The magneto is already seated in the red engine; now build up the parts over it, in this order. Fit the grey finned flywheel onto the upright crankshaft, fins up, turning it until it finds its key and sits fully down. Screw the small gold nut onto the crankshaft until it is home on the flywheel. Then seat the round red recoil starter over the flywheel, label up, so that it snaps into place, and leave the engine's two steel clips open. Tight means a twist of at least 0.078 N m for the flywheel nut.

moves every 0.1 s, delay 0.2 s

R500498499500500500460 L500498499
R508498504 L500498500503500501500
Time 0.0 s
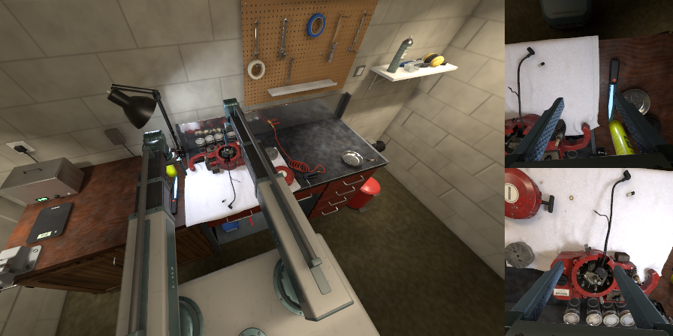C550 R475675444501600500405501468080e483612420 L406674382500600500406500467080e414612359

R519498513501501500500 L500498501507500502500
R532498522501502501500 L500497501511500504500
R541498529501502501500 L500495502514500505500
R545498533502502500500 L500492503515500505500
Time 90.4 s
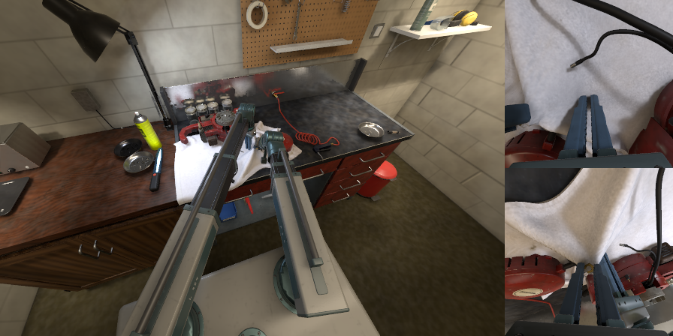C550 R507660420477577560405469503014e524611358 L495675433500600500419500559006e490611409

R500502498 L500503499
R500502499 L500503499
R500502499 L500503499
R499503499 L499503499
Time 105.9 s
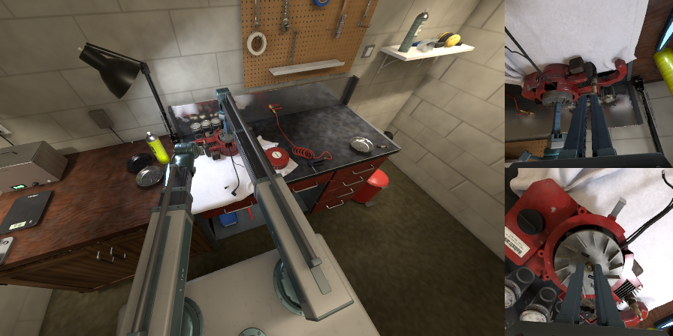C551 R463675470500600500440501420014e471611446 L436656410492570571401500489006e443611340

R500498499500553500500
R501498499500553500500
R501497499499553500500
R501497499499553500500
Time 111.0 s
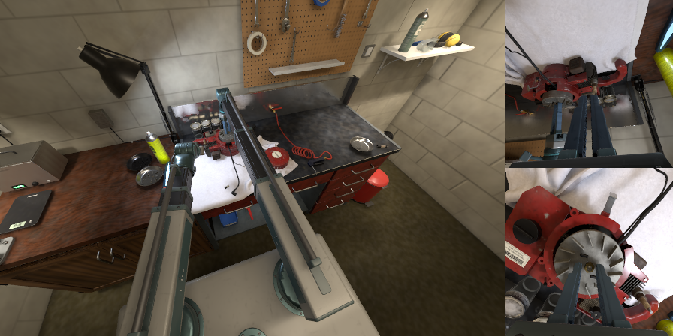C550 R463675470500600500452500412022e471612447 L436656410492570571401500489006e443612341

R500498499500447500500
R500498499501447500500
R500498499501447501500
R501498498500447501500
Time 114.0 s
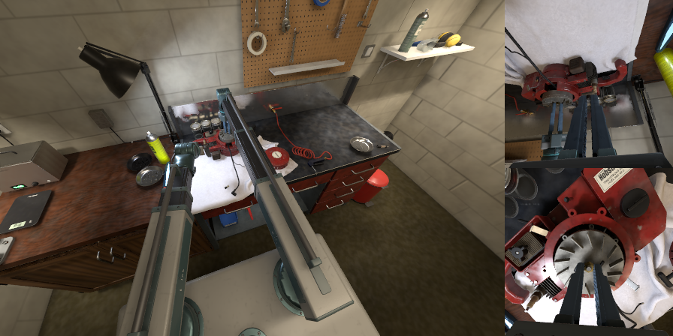C550 R463675470499600500588501453014e472612446 L436656410492570571401500489006e443612341

R500498500500554500500
R500498500500554500500
R500498500500554499500
R500498500500554499500
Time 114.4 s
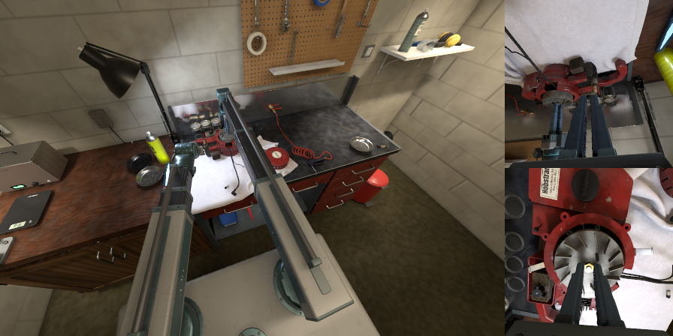C550 R463675470499600500537501407014e471612446 L436656410492570571401500489006e443612341

R500498499500554500500
R500498499500554500500
R501498499499555500500
R500498499499554500500
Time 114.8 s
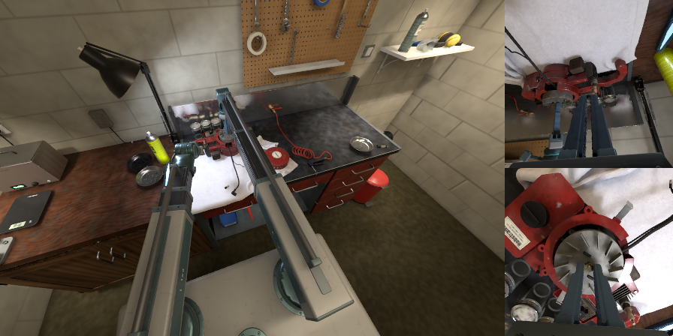C550 R463675470500600501449501414014e471612446 L436656410492570571401500489006e443612341

R500498499500554500500
R500498499500554500500
R500498499500554500500
R500498499500554500500
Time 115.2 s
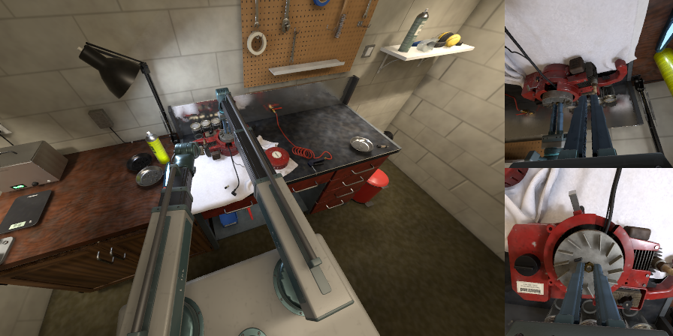C550 R463675470501600500405501469014e470612447 L436656410492570571401500489006e443612341

R500498499500554500500
R500498499499554500500
R500498499500555500500
R500498499500554500500
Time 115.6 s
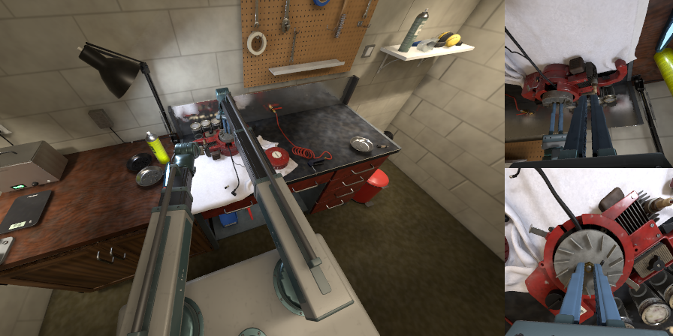C551 R463675470501600500412501548014e470612447 L436656410492570571401500489006e443612341

R500498499500554500500
R500498499500554500500
R500498499500554500500
R500498499500555500500
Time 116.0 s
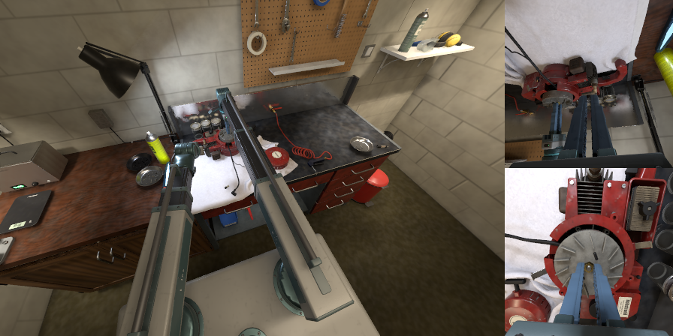C550 R463675470500600499475501597014e471611447 L436656410492570571401500489006e443611341

R500498499500554500500
R500498499500554500500
R500497499500552500500
R500497499500533500500
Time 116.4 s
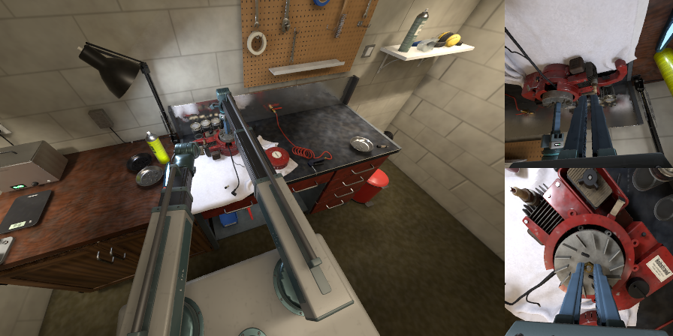C550 R464675470500600500554500584014e471612447 L436656410492570571401500489006e443612341

R500497499500512500500
hold
L500498498
R500497499500500501510
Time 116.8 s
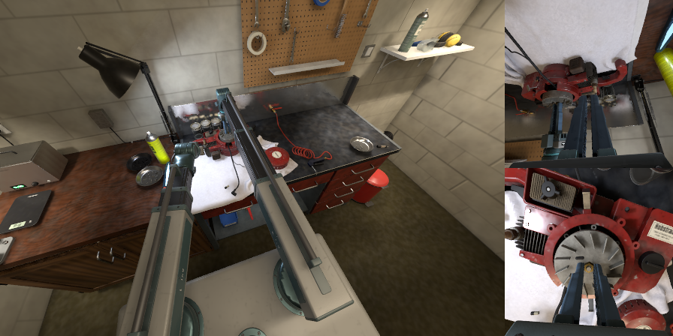C550 R464675470500600500583500556014e471612446 L436656410492570571401500489006e443612341

R500498499500500501508
R500497499500500500500
hold
hold
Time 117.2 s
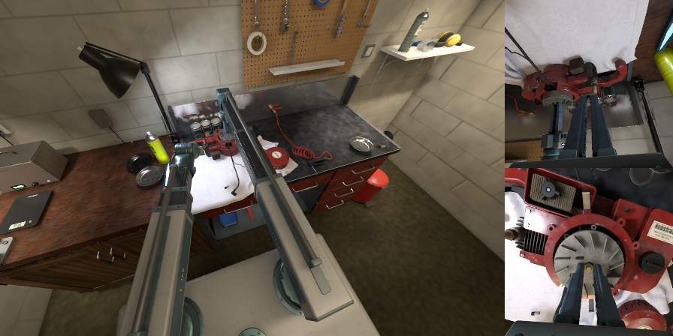C551 R464675470500600500583500556014e471611446 L436656409492571570401500489006e443611340

hold
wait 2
R500498499500498500500
R500498499500480500500
R500498499500460500500
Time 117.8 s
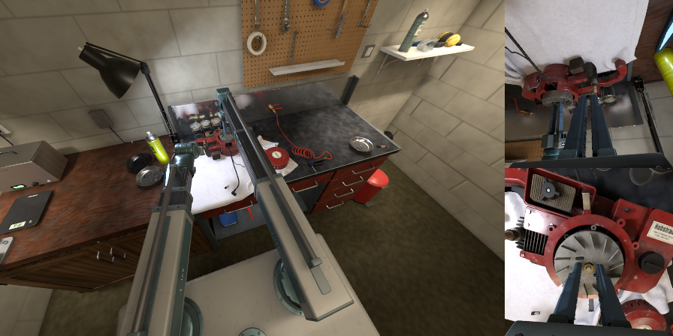C550 R463675470500600500583500556022e471612447 L436656410492570571401500489006e443612341

R500498499500450500500
R501498499500449500500
R501498499500449501500
R500498499500448501500
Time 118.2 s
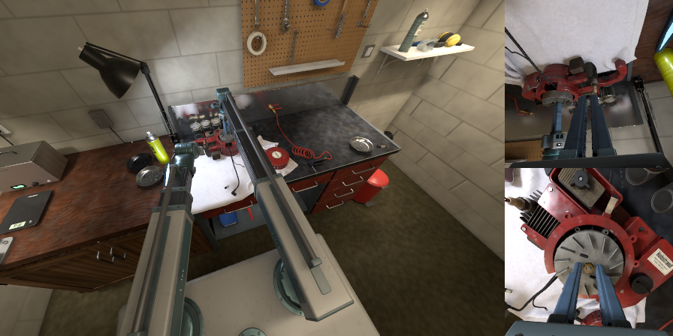C550 R463675470500600499546500589022e471612447 L436656410492570571401500489006e443612340

R500498499501448500500
R500498499501448500500
R500498499500448500500
R500498500500448500500
